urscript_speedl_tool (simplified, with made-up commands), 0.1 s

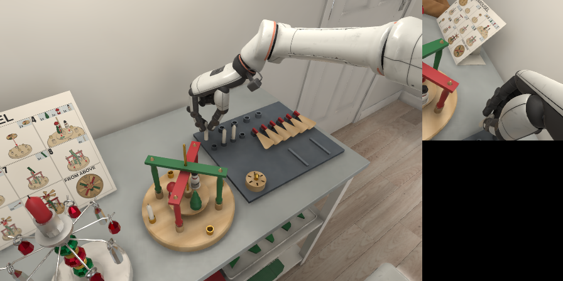R -8 503 609, -5 100 -3, -97 -4 26, 1, tips 21 55 176, 34 77 178, 9 78 177, -14 60 81, -31 59 73. Base. Camera 644, 1 68 73, 100 -1 0

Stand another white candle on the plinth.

speedl(in_tool([0.105, 0.071, -0.023, 0.05, 0.06, -0.72]), a=5)
rq_move(255)
set_thumb([0.000, 0.000, 0.000])
set_index([0.000, 0.000, 0.000])
set_middle([0.000, 0.000, 0.000])
set_ring([0.000, 0.000, 0.000])
set_little([0.000, 0.000, 0.000])
set_base([0.000, 0.000, 0.00])
